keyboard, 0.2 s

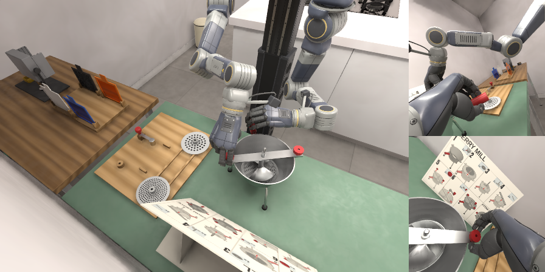R 48 537 377, 0 100 1, -37 1 -93, 30, tips 15 24 125, 24 69 126, 7 70 126, -10 41 57, -22 41 52. L 144 567 554, -70 66 25, 70 70 11, 18, tips 15 -31 124, 21 -63 125, 4 -63 125, -12 -62 122, -28 -61 109. Base. Camera 710, -4 76 65, 100 5 0

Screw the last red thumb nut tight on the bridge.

R> q21 z2 ring 0 -1 2 little 0 0 2 L> x15
